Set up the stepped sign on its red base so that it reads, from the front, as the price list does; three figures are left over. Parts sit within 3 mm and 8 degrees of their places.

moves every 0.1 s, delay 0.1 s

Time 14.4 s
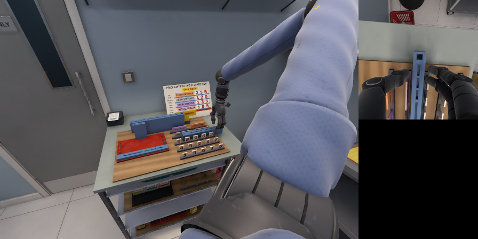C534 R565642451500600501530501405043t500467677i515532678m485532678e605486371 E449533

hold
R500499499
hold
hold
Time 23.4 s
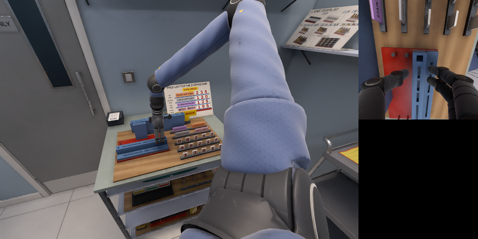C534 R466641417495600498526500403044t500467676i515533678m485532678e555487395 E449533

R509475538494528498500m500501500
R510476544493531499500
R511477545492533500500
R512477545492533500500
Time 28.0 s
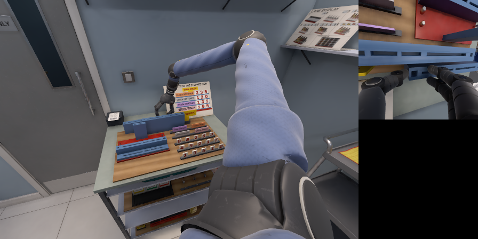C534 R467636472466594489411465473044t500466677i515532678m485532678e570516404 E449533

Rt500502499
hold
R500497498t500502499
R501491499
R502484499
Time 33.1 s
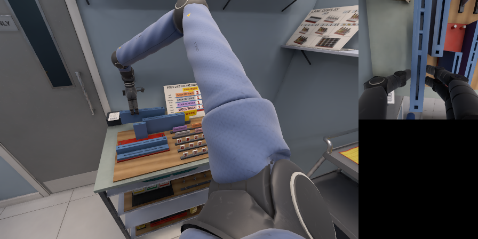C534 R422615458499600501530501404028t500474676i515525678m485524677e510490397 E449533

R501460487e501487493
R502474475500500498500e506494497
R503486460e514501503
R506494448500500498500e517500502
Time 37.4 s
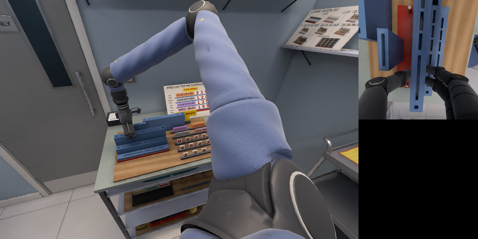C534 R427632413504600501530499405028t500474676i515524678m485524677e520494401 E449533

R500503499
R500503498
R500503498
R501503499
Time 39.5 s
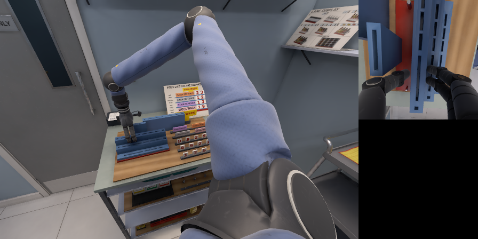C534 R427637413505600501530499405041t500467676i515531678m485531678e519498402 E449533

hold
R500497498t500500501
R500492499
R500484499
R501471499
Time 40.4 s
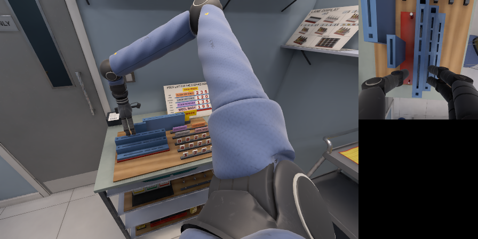C534 R429622414504600501530500405044t500466677i515533678m485533678e524490399 E449533

R539493533e539510506
R545497537e539511505
R544496537501500500500
R544497536501501501500
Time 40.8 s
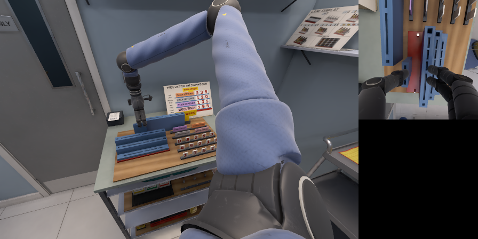C534 R444618428503600500530499405043t500466677i515532678m485532678e541492399 E449533

R544497536
R545497537
R545497537501500500500e528513501
R545497537e528515501
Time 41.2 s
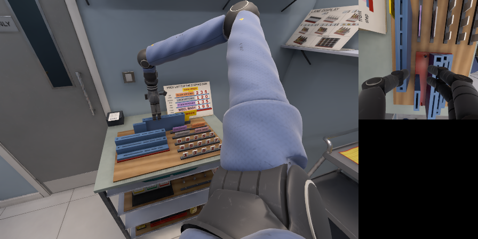C534 R463618444501600500529499404043t500466677i515532678m485532678e556495399 E449533

R543498536501500500500
R536504530500500500500
R527510521
R515513511
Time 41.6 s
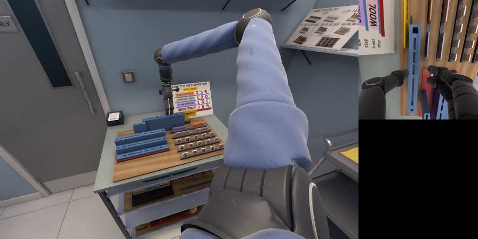C534 R481618460500600499529499404043t500466677i515532678m485532678e567501399 E449533

R505513503
R500508499
R500502498501500500500
R500499498
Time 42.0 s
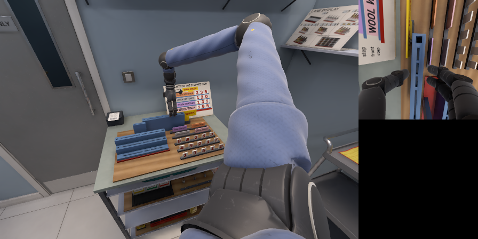C534 R485624463500600499529499404043t500466677i515532678m485532678e568503400 E449533

hold
hold
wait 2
R500498499
hold
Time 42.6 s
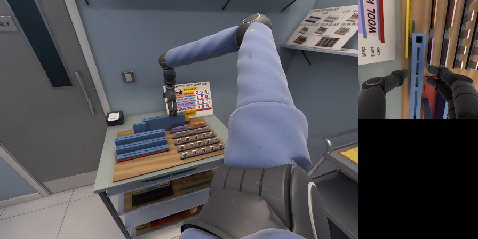C534 R485624463500600500529500404043t500466677i515532678m485532678e568503400 E449533

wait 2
R500502499501500500500
R500505500
R501508500501499500500
R501509499
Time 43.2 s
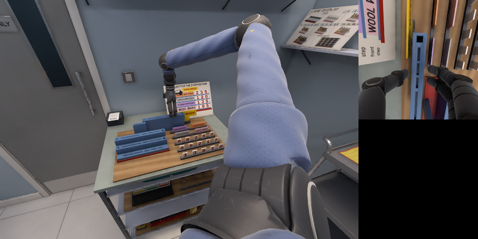C534 R485626464500600500529500404043t500466677i515532678m485532678e568504400 E449533

R500509498
R500507499t500505500i500496500m500496500
R500503499t500511500i500489500m500489500
Rt500507498i500495499m500495499
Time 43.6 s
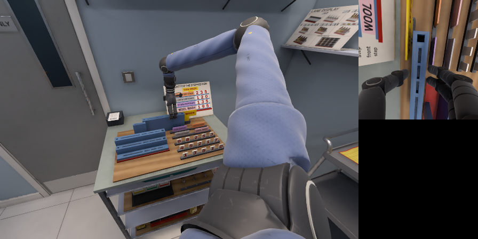C534 R485630464500600501530501405042t500467677i515531678m485532678e568505401 E449533

Rt500503500i500498500m500498500
Rt500508497i500495498m500495498
Rt500519494i500486496m500486496
Rt500528489i500478493m500479493
Rt500527488i500478492m500478492
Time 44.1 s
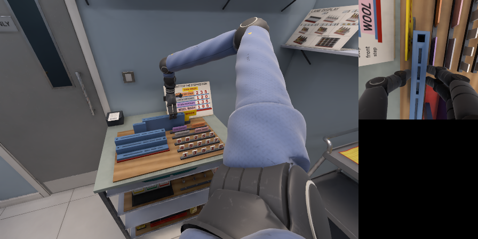C534 R485631464500600501530501405029t500475676i515526678m485526678e568506401 E449533

R500496498i500478492
R500492498
R500486498
R500475498
R500464499e502492496
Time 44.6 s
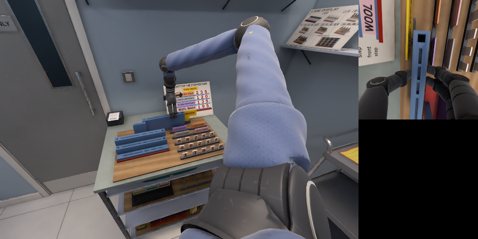C534 R485629464500600501530501405028t500476676i515526678m485526678e568505400 E449533

R500451499e501485493
R500443499e493468487
R498441498e488460483
R497444496e484458481
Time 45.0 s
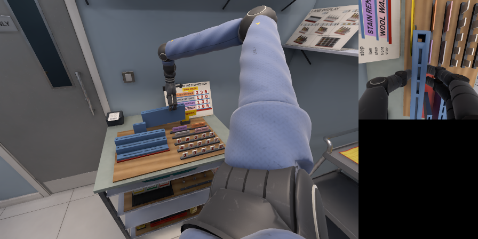C534 R485610464500600501530501405028t500476676i515526677m485526678e569496396 E449533

R492457491e486469485
R485469485499500501500e490482491
R476483475499500502500
R468491466499500502500
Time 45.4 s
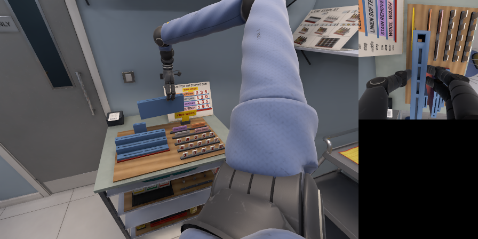C534 R481592461500600501530501405028t500476676i515526677m485526678e565481389 E449533

R461494459499500503500
R457495456498500503500
R457496456498500503500
R460497460499500503500
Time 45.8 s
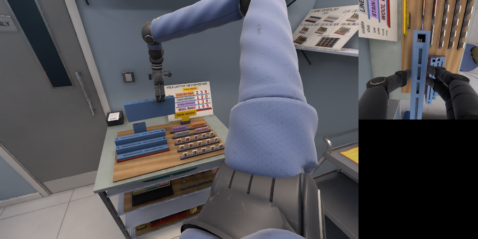C534 R465590445497600500530501405028t500476676i515526677m485526678e560478388 E449533

R468500467499500503500
R477504475498500503500e497515511
R488507485e502520513
R496509494
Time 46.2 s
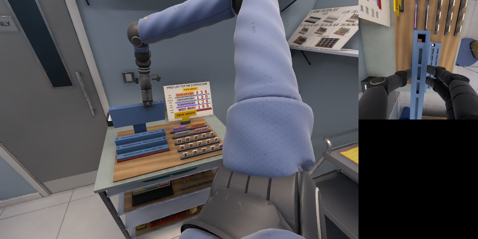C534 R451591431495600499530501405028t500476676i515526677m485526678e556478390 E449533

R499505498
hold
R500498497500500502500
R500498498
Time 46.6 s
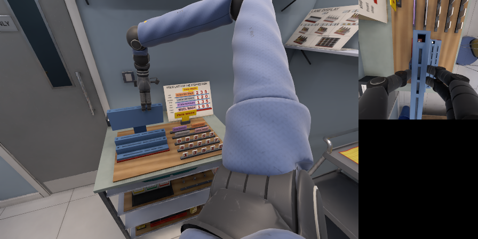C534 R450594430494600499530500405028t500476676i515526677m485526678e555481391 E449533

hold
hold
hold
hold
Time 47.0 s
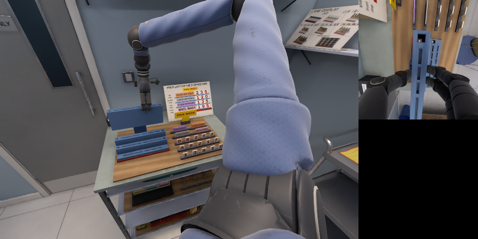C534 R450594430493600499530501405028t500476676i515526677m485526678e556482391 E449533

hold
hold
hold
R501497498
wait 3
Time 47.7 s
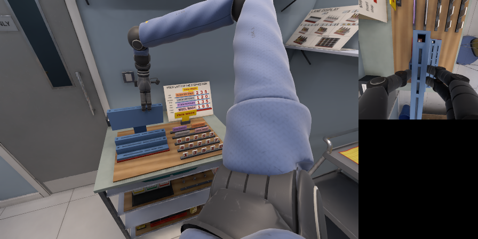C534 R450594430493600499530501405028t500476676i515526677m485526678e557482391 E449533

R500500499500500499500
R499503500499500499500
R499509500499500499500
R500514499
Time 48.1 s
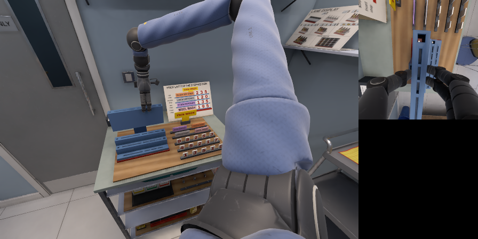C534 R450596430495600498530500405028t500476676i515526677m485526678e555482392 E449533

R501520498
R501525498
R501528499
R501528498
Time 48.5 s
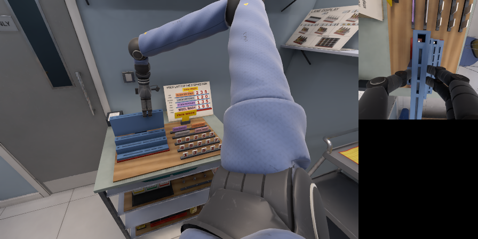C534 R450607430495600498530499405028t500476676i515526677m485526678e553485394 E449533

R500526498
R500522498
R501515498
R501508498
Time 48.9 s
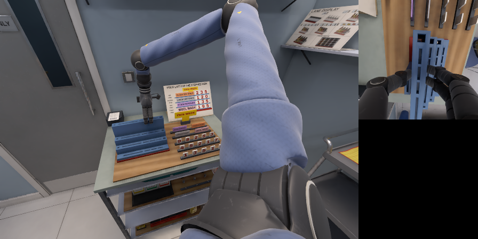C534 R450618430496600498530499405028t500476676i515526677m485526678e551490397 E449533

R500503498
R500500499
R500498499
hold
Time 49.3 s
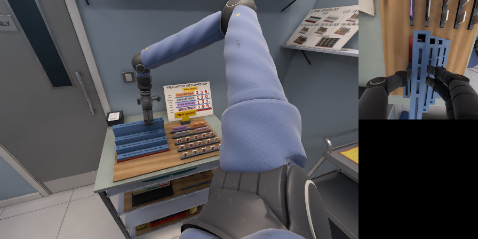C534 R450621430495600498530499405028t500476676i515526677m485526678e551492398 E449533

R500498498
hold
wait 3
R500499498
R500501498
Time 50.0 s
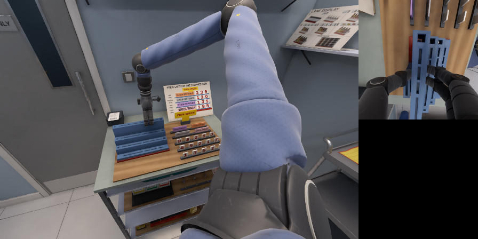C534 R450621430495600498530499405028t500476676i515526677m485526678e551492398 E449533

R500503499
R500503499
R500502498
R500502498e499508504
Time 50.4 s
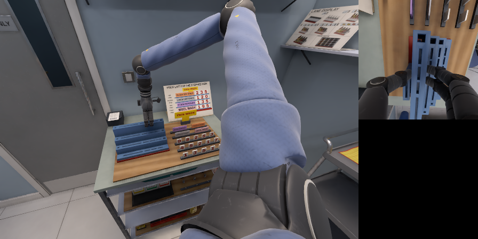C534 R450623430495600498530499405028t500476676i515526677m485526678e550492399 E449533

R500503498t500525490m500477492e499508504
R500503499e499507504
R501503499e499505503
R501502498e499506503
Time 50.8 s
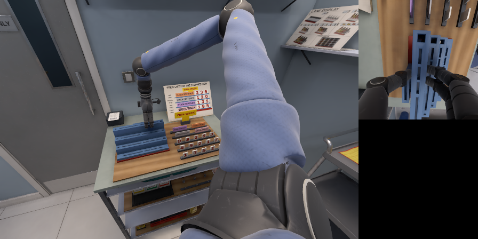C534 R450625430495600498530499405028t500476676i515526677m485526678e550494400 E449533

R501502498e499507503
R500502498e499506503
R500501499e499505503
R500500499e499505503
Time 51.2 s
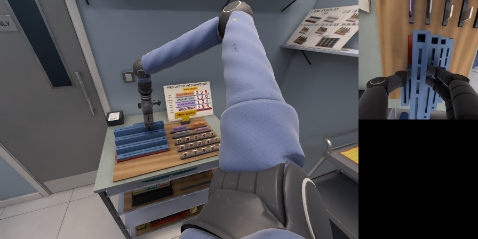C534 R450627430495600498530499405028t500475676i515526677m485526678e550495400 E449533

Re500504502
R501498498
hold
hold
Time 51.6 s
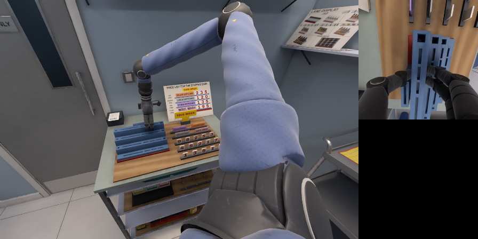C534 R450628430495600498530500405028t500475676i515526677m485526678e550495400 E449533

R500499498501500500500t500513495i500489497m500488496
Rt500499500i500499500m500499500
Rt500498500i500501500m500501500
R500499499t500498500i500503500m500503500
